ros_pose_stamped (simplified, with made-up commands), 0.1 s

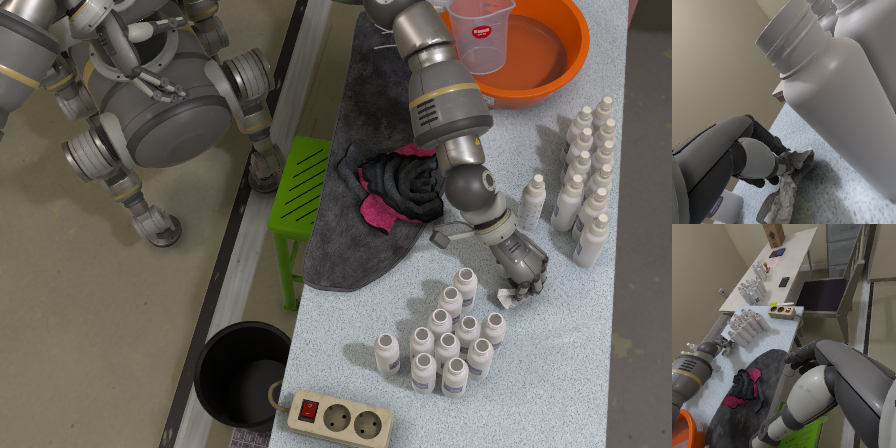R 544 33 347, 17 82 -55, 76 -46 -46, 81, tips 13 -10 103, 18 89 104, 3 90 105, -11 90 102, -24 88 86. L 980 333 24, 21 6 -98, -96 -20 -22, 0, tips 11 -39 105, 20 -42 106, 2 -41 106, -11 -38 102, -23 -40 92. Camera 1288 -39 1234, -42 14 -90, 48 87 -9
right_pose: {position: {x: 0.5443, y: 0.0331, z: 0.3474}, orientation: {x: -0.813, y: -0.336, z: -0.266, w: 0.394}}
right_gripper: {position: 0.0806}
right_thumb: {thumb_x: 0.0125, thumb_y: -0.0104, thumb_z: 0.1033}
right_index: {index_x: 0.0178, index_y: 0.0890, index_z: 0.1043}
right_middle: {middle_x: 0.0033, middle_y: 0.0896, middle_z: 0.1053}
right_ring: {ring_x: -0.0105, ring_y: 0.0899, ring_z: 0.1022}
right_little: {little_x: -0.0237, little_y: 0.0878, little_z: 0.0858}
left_pose: {position: {x: 0.9797, y: 0.3332, z: 0.0238}, orientation: {x: -0.771, y: 0.627, z: -0.065, w: 0.090}}
left_gripper: {position: 0.0000}
left_thumb: {thumb_x: 0.0114, thumb_y: -0.0395, thumb_z: 0.1045}
left_index: {index_x: 0.0196, index_y: -0.0419, index_z: 0.1055}
left_middle: {middle_x: 0.0015, middle_y: -0.0408, middle_z: 0.1057}
left_ring: {ring_x: -0.0109, ring_y: -0.0385, ring_z: 0.1025}
left_little: {little_x: -0.0232, little_y: -0.0401, little_z: 0.0921}

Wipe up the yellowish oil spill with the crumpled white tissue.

right_pose: {position: {x: 0.5442, y: 0.0332, z: 0.3474}, orientation: {x: -0.813, y: -0.336, z: -0.266, w: 0.394}}
left_pose: {position: {x: 0.9796, y: 0.3257, z: 0.0128}, orientation: {x: -0.764, y: 0.636, z: -0.066, w: 0.089}}
left_thumb: {thumb_x: 0.0153, thumb_y: -0.0622, thumb_z: 0.0940}
left_index: {index_x: 0.0155, index_y: -0.0268, index_z: 0.0984}
left_middle: {middle_x: 0.0038, middle_y: -0.0333, middle_z: 0.1020}
left_ring: {ring_x: -0.0109, ring_y: -0.0389, ring_z: 0.1021}
left_little: {little_x: -0.0231, little_y: -0.0401, little_z: 0.0921}
